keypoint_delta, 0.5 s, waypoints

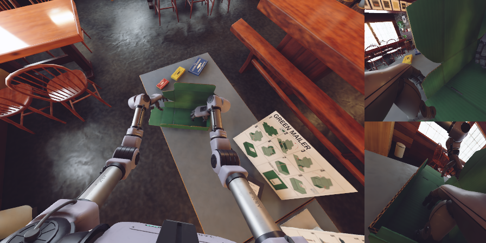R 116 793 326, 0 100 -7, -98 2 19, 60, tips 15 10 124, 24 84 125, 5 84 125, -14 85 121, -36 85 109. L -132 777 433, 40 91 -9, -43 10 -90, 50, tips 15 -14 124, 23 -79 125, 5 -80 126, -14 -80 122, -35 -79 109. Base. Head 8 68. Camera 1613, 0 93 37, 100 0 0

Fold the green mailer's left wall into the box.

R500510497503501499494500501t500500500i500500500m500500500r500500500l500500500 L497497473494499497500501484t501500500i500500500m500500499r500499500l500500500 B500500500 E499500
